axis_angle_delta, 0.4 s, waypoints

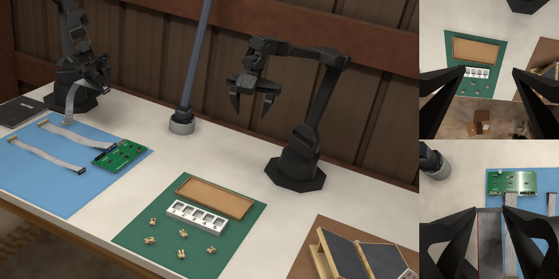R 210 -210 996, -1 51 -86, 100 0 -2, 37. L 301 331 1101, 2 4 -100, -4 100 4, 66. Camera 1460 620 1692, -82 -28 -50, -39 92 12

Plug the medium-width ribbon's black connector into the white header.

right position: 1.1 6.3 -9.5; rotation: 0.04 -0.50 -0.87 0.9; gripper: 3.2
left position: 0.0 0.0 0.0
